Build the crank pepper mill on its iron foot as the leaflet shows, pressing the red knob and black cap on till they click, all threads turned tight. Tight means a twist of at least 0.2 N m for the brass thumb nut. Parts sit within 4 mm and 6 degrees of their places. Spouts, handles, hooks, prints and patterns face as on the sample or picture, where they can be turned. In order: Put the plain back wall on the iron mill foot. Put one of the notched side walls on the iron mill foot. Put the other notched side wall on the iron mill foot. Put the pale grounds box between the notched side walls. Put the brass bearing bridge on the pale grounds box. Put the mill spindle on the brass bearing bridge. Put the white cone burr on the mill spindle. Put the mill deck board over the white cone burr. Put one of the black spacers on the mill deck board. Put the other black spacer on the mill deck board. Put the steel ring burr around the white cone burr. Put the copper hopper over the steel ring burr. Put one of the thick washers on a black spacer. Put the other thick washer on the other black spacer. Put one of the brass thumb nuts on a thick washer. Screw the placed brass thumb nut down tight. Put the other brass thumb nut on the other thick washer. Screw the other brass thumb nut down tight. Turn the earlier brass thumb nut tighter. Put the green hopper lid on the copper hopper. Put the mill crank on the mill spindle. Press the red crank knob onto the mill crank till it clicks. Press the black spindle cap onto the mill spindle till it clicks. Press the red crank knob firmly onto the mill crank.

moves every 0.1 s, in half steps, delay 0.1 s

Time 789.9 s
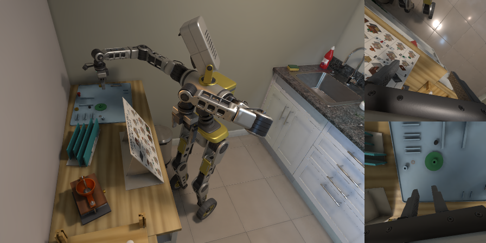C541 R393713570500600500462500592029e453667609 L516679437500600500565500424110e583638413

R499500498 B500500483
R499500496 L501500498 B500500492
hold
hold
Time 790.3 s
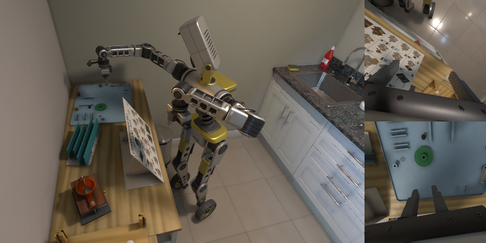C541 R395713578500600500467500594029e457667614 L511679439500600500561500420110e576638412

hold
hold
R495516489500496500500
R490534476500490500503
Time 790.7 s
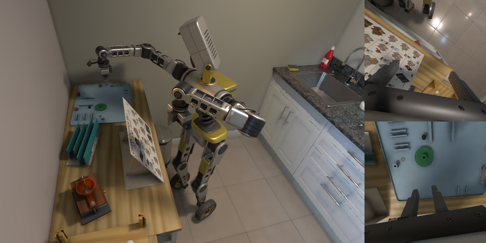C541 R395713578500600500467500594029e457667614 L511679439500600500561500421110e577638412

R483556459500482500500
R478572448500478500503
R476582442500476500500
R476582442500474500500
